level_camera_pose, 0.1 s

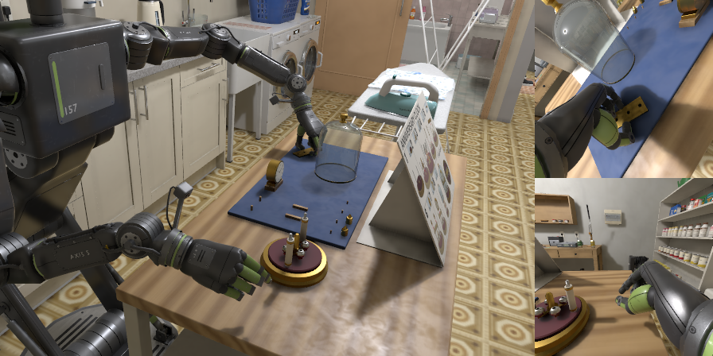R 21 519 593, 73 64 22, 60 -46 -66, 0, tips 15 37 124, 16 57 126, 6 44 75, -10 40 66, -21 39 59. L 166 590 1278, -1 100 0, -63 0 78, 16, tips 17 -24 107, 18 -67 107, 6 -44 66, -10 -42 59, -22 -41 53. Base. Camera 596, 3 47 88, 100 -6 0
R505630398573564522560454434000t500500500i500500500m500500500r500500500l500500500 L541647570499600500437500578016t500500500i500500500m500500500r500500500l500500500 B500500500

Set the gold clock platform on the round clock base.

Rr500501500 L541647569499600500437499578001t499491496i501511495m500500497r500499498
